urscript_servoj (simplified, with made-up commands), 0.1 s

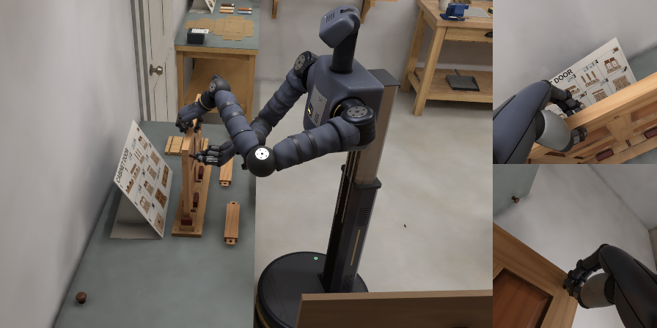R joints 29 12 -62 114 -40 -55 -29, 550 40 330, 96 -28 3, 28 96 0, 0, tips 14 44 123, 24 50 125, 5 52 124, -10 43 57, -22 42 51. L joints 76 11 -66 94 48 -86 62, 556 -87 360, -4 -17 -99, -97 26 0, 18, tips 16 -30 124, 24 -62 125, 7 -63 125, -10 -43 56, -22 -41 51. Torso joints 791. Base. Camera 759 1440 1268, -22 -80 -56, -97 23 5
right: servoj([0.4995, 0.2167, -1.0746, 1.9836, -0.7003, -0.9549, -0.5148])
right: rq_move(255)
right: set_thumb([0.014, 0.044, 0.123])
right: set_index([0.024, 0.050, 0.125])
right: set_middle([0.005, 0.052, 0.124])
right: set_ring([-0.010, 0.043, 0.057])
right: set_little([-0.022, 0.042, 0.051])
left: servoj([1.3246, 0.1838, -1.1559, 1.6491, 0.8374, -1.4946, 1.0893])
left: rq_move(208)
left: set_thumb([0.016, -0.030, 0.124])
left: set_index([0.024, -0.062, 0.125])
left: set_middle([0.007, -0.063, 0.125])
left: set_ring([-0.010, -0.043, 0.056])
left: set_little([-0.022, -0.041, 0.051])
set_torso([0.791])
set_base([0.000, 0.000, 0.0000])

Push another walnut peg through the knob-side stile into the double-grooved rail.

right: servoj([0.5059, 0.2185, -1.0703, 1.9681, -0.7038, -0.9397, -0.5080])
right: rq_move(254)
right: set_thumb([0.016, 0.048, 0.122])
right: set_index([0.023, 0.046, 0.124])
right: set_middle([0.006, 0.050, 0.123])
right: set_ring([-0.011, 0.042, 0.056])
right: set_little([-0.021, 0.041, 0.051])
left: servoj([1.3243, 0.1845, -1.1557, 1.6497, 0.8382, -1.4946, 1.0892])
left: rq_move(248)
left: set_thumb([0.017, -0.042, 0.121])
left: set_index([0.023, -0.054, 0.123])
left: set_middle([0.006, -0.058, 0.123])
left: set_ring([-0.010, -0.042, 0.056])
left: set_little([-0.021, -0.041, 0.052])
set_base([0.000, 0.000, -0.0002])
